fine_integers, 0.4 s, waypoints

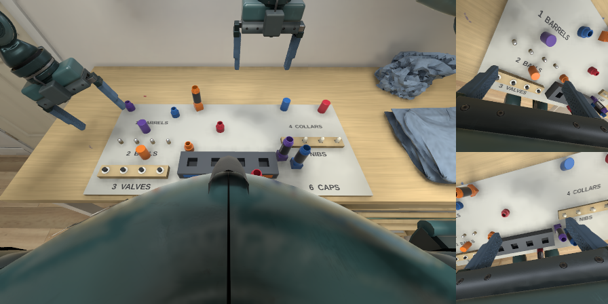R 506 -81 242, 0 0 -100, 0 -100 0, 110. L 420 328 156, 2 -29 -96, 34 -90 28, 110. Base. Head 0 57. Camera 99 0 480, 54 0 -84, 0 -100 0
50555,-8130,24215,-31415,3,1,11000,42019,32797,15623,28079,4896,-417,11000,0,0,0,24,9990

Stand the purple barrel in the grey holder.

50149,-8379,23930,-31409,-134,-2,11000,43530,22890,19961,31318,1471,112,11000,-24,-6,0,34,9983
